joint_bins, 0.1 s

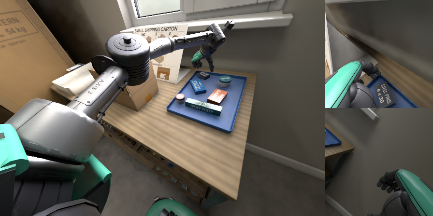R joints 52 62 -16 121 54 -73 28, 586 -271 132, 26 4 -96, 95 16 26, 61, tips 15 9 124, 21 85 125, 4 85 126, -12 85 122, -27 87 109. L joints 117 17 -112 47 72 -69 109, 800 216 68, 30 -18 -94, -42 -91 4, 77, tips 15 -1 124, 24 -93 125, 6 -93 126, -10 -40 66, -22 -39 59. Torso joints 121. Base. Head 34 31. Camera 203 51 373, 52 49 -70, 54 -82 -17

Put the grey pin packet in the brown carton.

128 128 128 128 128 128 128 162 128 128 128 128 128 128 128 128 128 128 128 128 128 128 128 127 128 128 128 127 129 129 207 128 128 128 128 128 128 128 128 128 128 128 128 128 128 128 128 128 128 128 128 128
